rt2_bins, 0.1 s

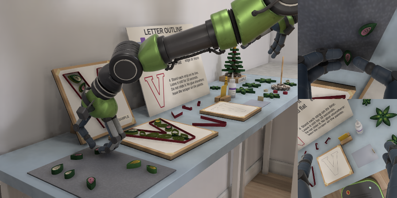R 446 -188 205, 63 5 -78, -22 -95 -24, 126, tips 0 -75 146, 12 74 147, -12 74 147. L 490 477 12, 7 3 -100, 94 34 8, 17, tips 0 18 130, 12 -17 131, -12 -16 131. Base. Camera -153 919 330, 70 -67 -24, -69 -72 -1

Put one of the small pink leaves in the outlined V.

0 128 128 128 128 128 128 0 128 128 128 128 128 128 128 128 128 128 128 128 128 128 128 233 128 125 128 128 132 128 128 132 128 128 128 128
